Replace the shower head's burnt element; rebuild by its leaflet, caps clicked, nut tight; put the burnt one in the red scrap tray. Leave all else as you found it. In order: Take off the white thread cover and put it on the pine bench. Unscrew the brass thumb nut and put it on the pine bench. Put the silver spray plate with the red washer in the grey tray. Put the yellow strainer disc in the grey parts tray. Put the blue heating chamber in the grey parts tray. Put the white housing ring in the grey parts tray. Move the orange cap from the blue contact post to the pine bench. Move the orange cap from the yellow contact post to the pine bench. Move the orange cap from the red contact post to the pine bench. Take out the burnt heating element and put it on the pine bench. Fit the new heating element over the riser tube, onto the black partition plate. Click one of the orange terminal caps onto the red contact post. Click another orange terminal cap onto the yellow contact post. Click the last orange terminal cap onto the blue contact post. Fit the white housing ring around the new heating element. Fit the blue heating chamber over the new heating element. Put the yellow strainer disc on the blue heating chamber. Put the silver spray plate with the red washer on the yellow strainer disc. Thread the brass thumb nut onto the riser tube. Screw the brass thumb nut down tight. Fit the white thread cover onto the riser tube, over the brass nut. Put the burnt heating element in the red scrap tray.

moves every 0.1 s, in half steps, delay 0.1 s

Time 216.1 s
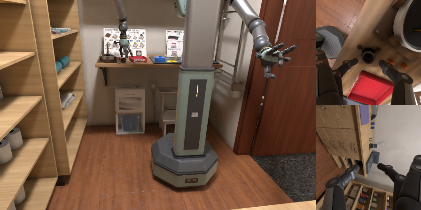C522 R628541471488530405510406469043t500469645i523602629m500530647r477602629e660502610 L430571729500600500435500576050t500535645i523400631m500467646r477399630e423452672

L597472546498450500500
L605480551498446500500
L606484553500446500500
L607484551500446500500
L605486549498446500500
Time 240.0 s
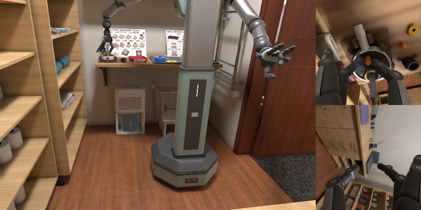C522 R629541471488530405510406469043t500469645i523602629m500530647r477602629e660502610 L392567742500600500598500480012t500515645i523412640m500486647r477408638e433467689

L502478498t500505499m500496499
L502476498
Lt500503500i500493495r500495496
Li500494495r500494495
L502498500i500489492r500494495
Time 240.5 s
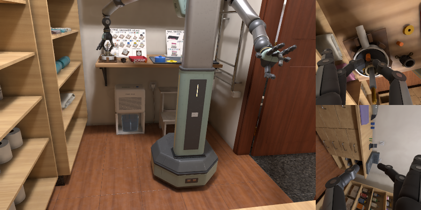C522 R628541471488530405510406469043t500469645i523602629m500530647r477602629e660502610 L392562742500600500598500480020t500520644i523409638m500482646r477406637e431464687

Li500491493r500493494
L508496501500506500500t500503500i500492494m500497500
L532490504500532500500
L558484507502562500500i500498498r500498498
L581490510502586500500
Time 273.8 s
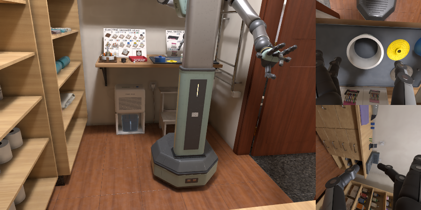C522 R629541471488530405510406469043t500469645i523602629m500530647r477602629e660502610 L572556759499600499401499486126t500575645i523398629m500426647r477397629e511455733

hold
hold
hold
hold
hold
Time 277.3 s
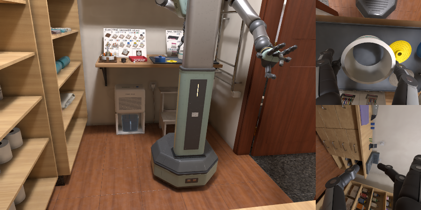C522 R629541471488530405510406469043t500469645i523602629m500530647r477602629e660502610 L564561758500600501401500486114t500567645i523416642m500435647r477413641e503457733

L384454480e389460481
L386458480e393462471
L388458481e398464464
L383458482e397466453
L381460482e400466446
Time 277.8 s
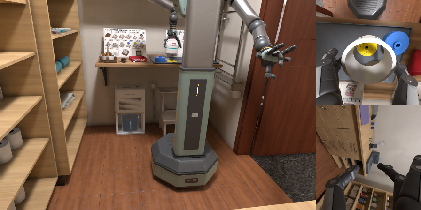C522 R629541471488530405510406469043t500469645i523602629m500530647r477602629e660502610 L532548754500600501401500486114t500568645i523421645m500436647r477416643e471447727

L384464480t500488503i500501500r500499499e407472439
Re498502502 L383464482e415472434
L381464482e420472428
L381464482r500502501
L382470480
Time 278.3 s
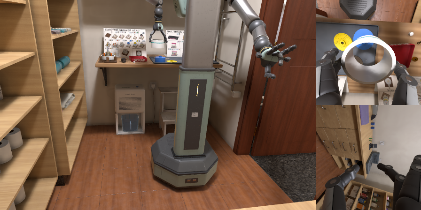C522 R629541471488530405510405469043t500469645i523602629m500530647r477602629e660502610 L499538749500600501401500486114t500567645i523422645m500435647r477415642e445438709

L383470482
L381470482e449480419
L381472482e461472425
L381472482e466482428
L381476484e472498434
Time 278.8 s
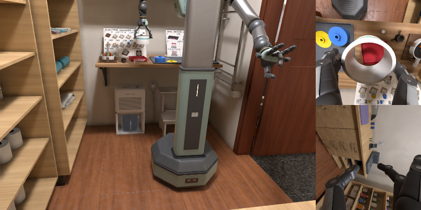C522 R628541471488530405510406469043t500469645i523602629m500530647r477602629e660503610 L466530744500600500401500486114t500567646i523422645m500435647r477417643e429434687

L381480484e475504439
L381482482e480504445
L379486482e487504458
L379492484e490506467
L379498482e493504475
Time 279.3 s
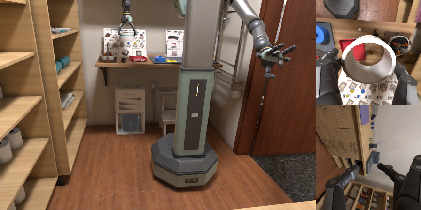C522 R628541471488530405510406469043t500469645i523602629m500530647r477602629e660503610 L432525739501600500401501486114t500567646i523422645m500435647r477417643e423434671

L383508482
L383520484
L397546486
L419576488
L449590492
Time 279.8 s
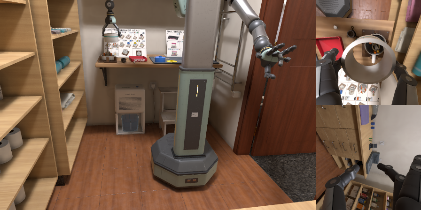C522 R628541471488530405510406469043t500469645i523602629m500530647r477602629e660503610 L400531735501600500401501486114t500567646i523422645m500435647r477417643e422437670

L482586498
L500574502e504546517
L506556501
L504538498
hold
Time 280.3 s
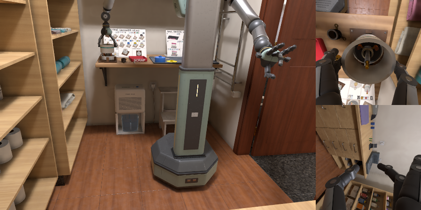C522 R628541471488530405510406469043t500469645i523602629m500530647r477602629e660503610 L393554734500600499401500486114t500567646i523422645m500435647r477417643e424448676

L504500500
hold
hold
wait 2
L504496500
L506496503
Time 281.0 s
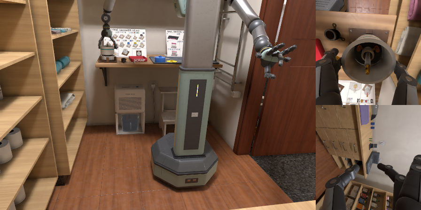C522 R628541471488530405510406469043t500469645i523602629m500530647r477602629e660503610 L393555734500600500401500486114t500567646i523422645m500435647r477417643e424448676

hold
hold
hold
L502502498
L502506498
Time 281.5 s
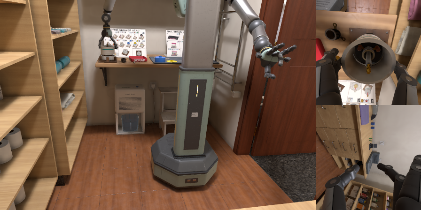C522 R628541471488530405510406469043t500469645i523602629m500530647r477602629e660503610 L393555734500600500401500486114t500567646i523422645m500435647r477417643e424448676

L504508500
L504510500t500492502m500514502r500501500
L502512500t500497501m500505501
L502510500t500501500m500499500r500499500
L502504500r500499500
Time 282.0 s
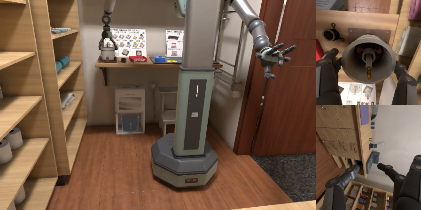C522 R628541471488530405510406469043t500469645i523602629m500530647r477602629e660503610 L393558734500600500401500486115t500568645i523422645m500435647r477419644e424450677

Lt500501500m500499500
hold
Lt500503500i500498499m500497500r500499499
Lt500505500i500491495m500493500r500493495
Lt500505500i500486493r500487491
Li500482489r500485489
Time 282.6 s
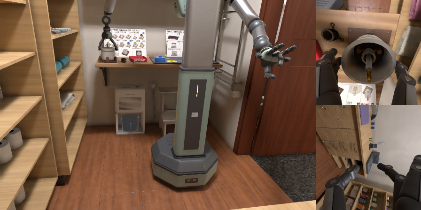C522 R628541471488530405510406469043t500469645i523602629m500530647r477602629e660503610 L393559734500600500401500486126t500573645i523418643m500428646r477414641e425450678

Li500485491r500488492
L502494500t500501500i500489492r500492494
L502474500i500493495r500495496
L502450500t500499500i500496496m500502500r500498498
L502428500t500494500i500498498m500506500r500497497
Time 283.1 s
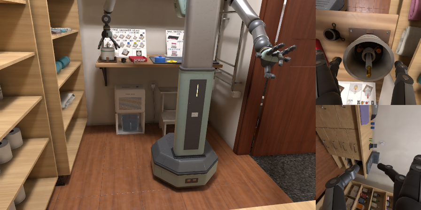C522 R628541471488530405510406469043t500469645i523602629m500530647r477602629e660503610 L393555734500600500401500486126t500576645i523398630m500426646r477401632e424449677

L508420501t500491500m500509500
L536428504t500490500m500510500
L568446506t500490500m500510500
L588466508t500491500m500510500
L596484509t500493500m500511500e499490490
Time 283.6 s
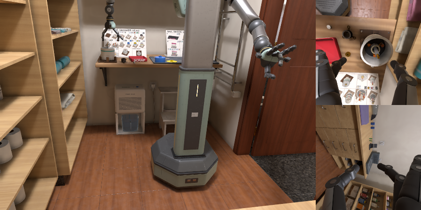C522 R628541471488530405510406469043t500469645i523602629m500530647r477602629e660503610 L403538735500600500401500486106t500564646i523400631m500440647r477401632e422443669

L600494510t500494499m500511500e498494498
L598500510t500494499m500511500e502498504
L598506508t500493499m500511500e503498512
L598506510t500492500m500512500e504500519
L598508510t500492500m500512500e505500525
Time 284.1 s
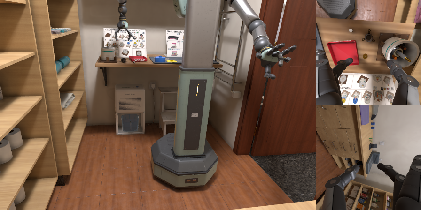C522 R628541471488530405510406469043t500469645i523602629m500530647r477602629e660503610 L430537737499600500401499486081t500554645i523400631m500456647r477401632e422441669

L598512508t500491500m500512500e507502529
L598512510t500491500m500512500e512502538
L596514509t500491500m500505500e513504542
L596514509t500491500m500505500e518504549
L596516509t500491500e522504553
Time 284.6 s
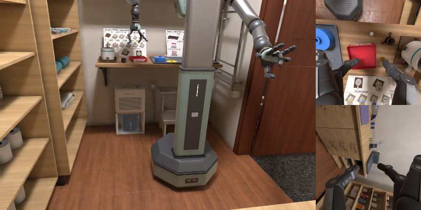C522 R628541471488530405510406469043t500469645i523602629m500530647r477602629e660503610 L456541739499600500401499486055t500543645i523400631m500470647r477401632e425442679

L596518509t500489500e527506558
L596520507t500492500
L596520507t500497499i500498498m500507498r500497497
L596522507t500499500m500501500
L596524507t500497500r500496497
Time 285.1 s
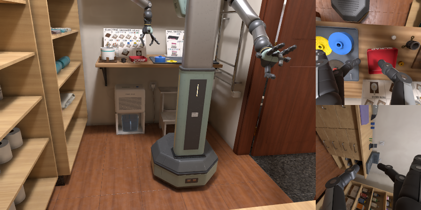C522 R629541471488530405510406469043t500469645i523602629m500530647r477602629e660503610 L482547741499600500401499486040t500533645i523400631m500475646r477401633e433444695

L594524509t500497500m500501500e551518562
L592528509t500493499i500499499m500508498r500498499e555516561
L586534506t500498500i500497497m500499500r500498498
L560538503t500498500i500496496
L534536502i500496496
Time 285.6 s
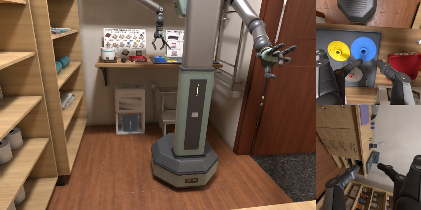C522 R629541471488530405510406469043t500469645i523602629m500530647r477602629e660503610 L507555743499600500401499486034t500529645i523401633m500478646r477399631e448450712

L514524500i500497498
L502508500r500497497
Li500496496m500499500
Li500498498
hold
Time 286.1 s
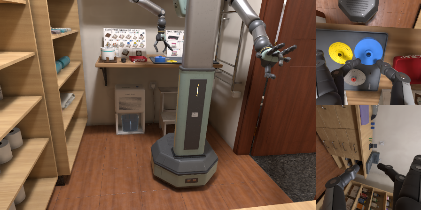C522 R629541471488530405510406469043t500469645i523602629m500530647r477602629e660503610 L510559744500600500401500486038t500529645i523398629m500473647r477399631e452454715

hold
hold
L498500498
hold
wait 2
L498514500
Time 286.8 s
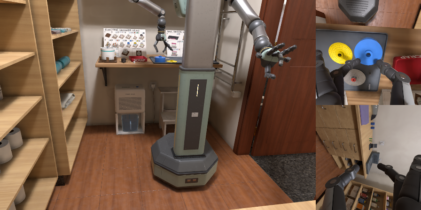C522 R629541471488530405510406469043t500469645i523602629m500530647r477602629e660503610 L509559743500600500401500486038t500529645i523398629m500473647r477399631e452454714

L498528498
L498534498
L500532500500498498500t500499500m500502500r500498498
L500530498t500495500m500505500
L500526498500500500500
